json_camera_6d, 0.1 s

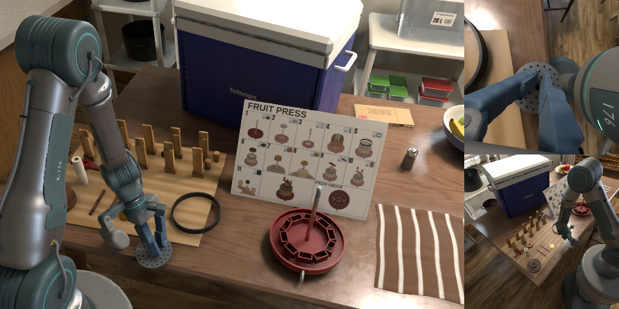R -203 258 1069, 29 87 40, -57 50 -66, 9. Base. Camera 1706, 2 -74 -67
{"arm": {"position": [-0.203, 0.258, 1.069], "rotation": [0.769, 0.035, -0.639, -0.568, 0.497, -0.656], "gripper": 0.009}, "base": [0.000, 0.000, 0.000]}

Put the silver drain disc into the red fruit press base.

{"arm": {"position": [-0.203, 0.268, 1.068], "rotation": [0.768, 0.034, -0.640, -0.571, 0.490, -0.659], "gripper": 0.009}, "base": [0.000, 0.000, 0.000]}
